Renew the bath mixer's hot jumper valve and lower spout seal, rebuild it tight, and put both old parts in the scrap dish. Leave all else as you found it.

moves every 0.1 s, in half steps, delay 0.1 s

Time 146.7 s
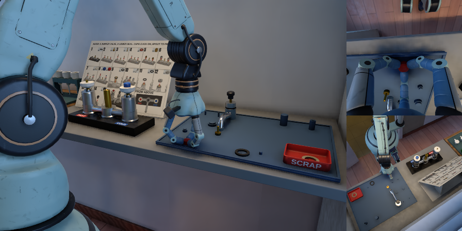C518 R507572409500600500451500587016t500483632i513507632m487508631e463441377

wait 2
R500504500t500505497i493495496m506496496
Rt500501500i499500500m501500500
Rt500498500i502501500m498501500
R500500500t500496500i504502500m497502500
R500488500t500489501i510506500m490505500
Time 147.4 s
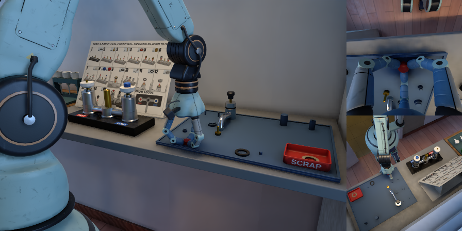C518 R507573409500600500451500587018t500482632i514508632m485509632e463441377

R499474502t500482505i520511506m481511506
R494456503t500485505i515509506m485509506
R485442510t500492504m491505505
R468434523
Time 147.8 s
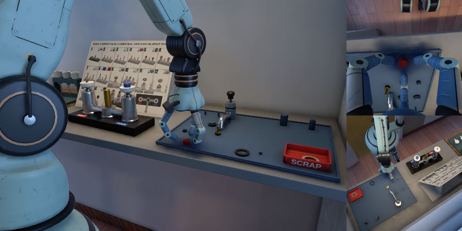C518 R507567409500600500451500587052t500466636i529517636m471517636e459439374

R450434533i500500501
R438440543
R431446547
R427450550
